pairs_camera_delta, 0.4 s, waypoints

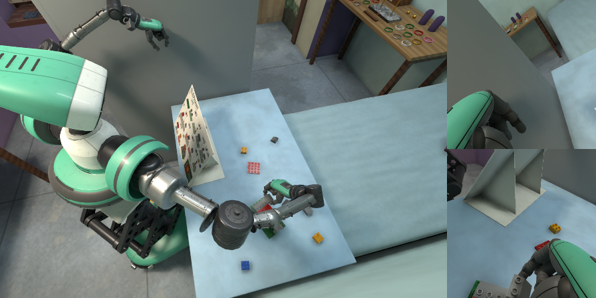R 190 207 880, -28 64 72, -47 -74 48, 14, tips 14 26 124, 15 67 125, 7 45 63, -10 43 56, -22 41 51. L -280 -466 943, 12 46 88, -87 48 -14, 14, tips 15 -27 124, 15 -67 125, 7 -43 74, -10 -40 66, -21 -39 60. Base. Camera 1697, -3 -53 -85

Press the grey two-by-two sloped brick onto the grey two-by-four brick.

R: position x=+14 y=+32 z=-24 rotation rx=+1.0 ry=+17.5 rz=+27.2 grip=-14 thumb thumb_x=+2 thumb_y=+22 thumb_z=-7 index index_x=+3 index_y=-21 index_z=-7 middle middle_x=+0 middle_y=+0 middle_z=+0 ring ring_x=+0 ring_y=-1 ring_z=+0 little little_x=+1 little_y=-1 little_z=+1 | L: position x=+0 y=+0 z=+0 rotation rx=+0.0 ry=-0.1 rz=+0.0 grip=-1 thumb thumb_x=+0 thumb_y=+0 thumb_z=+0 index index_x=+0 index_y=+0 index_z=+0 middle middle_x=+0 middle_y=+0 middle_z=+0 ring ring_x=+0 ring_y=+0 ring_z=-1 little little_x=+0 little_y=+0 little_z=+0 | base forward=+0 left=+0 turn_left=+0.0
